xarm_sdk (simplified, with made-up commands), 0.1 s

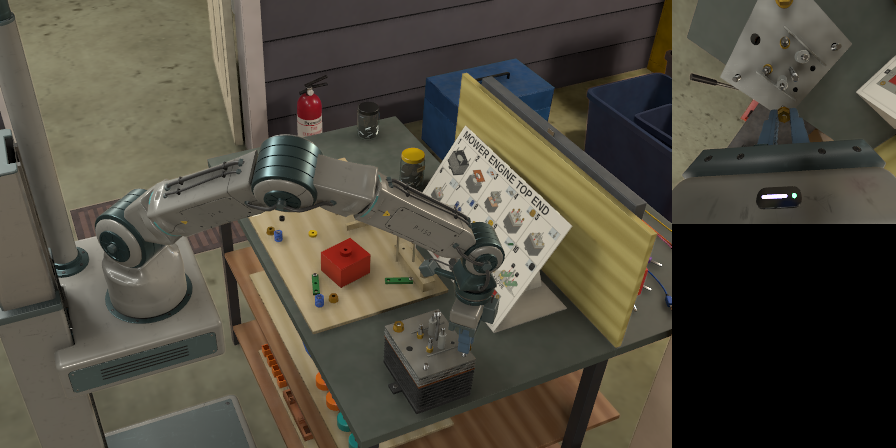R 573 -329 852, 0 0 -100, 72 69 0, 16. Base. Camera -26 -1170 1926, 29 73 -62, 93 -38 0
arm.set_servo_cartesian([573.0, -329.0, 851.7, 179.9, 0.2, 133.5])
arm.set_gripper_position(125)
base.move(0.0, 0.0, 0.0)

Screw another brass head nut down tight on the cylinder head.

arm.set_servo_cartesian([572.7, -330.0, 848.6, 179.9, 0.2, 133.5])
arm.set_gripper_position(3)
base.move(-0.2, 0.0, 0.0)
